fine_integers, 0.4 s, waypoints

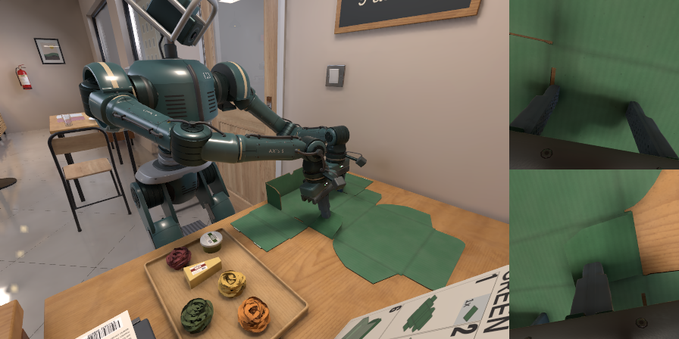R 531 145 835, 20 20 -96, -10 -97 -22, 0. L 472 309 815, 5 0 -100, -12 -99 0, 80. Base. Camera 797 -419 1235, -64 65 -40, 72 69 -2
53121,14506,83530,-29115,1791,-2795,0,47213,30930,81522,31336,-1833,838,7975,0,0,0

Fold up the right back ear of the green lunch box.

52643,13979,85537,-29266,1781,-2732,42,46841,30937,80722,31363,-2002,598,8000,2,-4,-2
